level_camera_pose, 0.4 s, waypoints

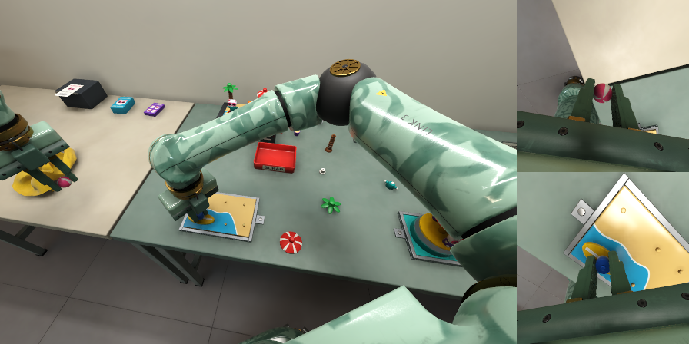R -149 458 246, -4 100 3, 72 1 70, 17. L -435 360 275, 1 100 -1, 62 0 79, 23. Base. Head -20 50. Camera 496, 0 77 64, 100 0 0
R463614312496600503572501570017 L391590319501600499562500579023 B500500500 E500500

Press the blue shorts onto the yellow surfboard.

R463614311490599508571501570000 L391590319501600499562500579001 B500501500
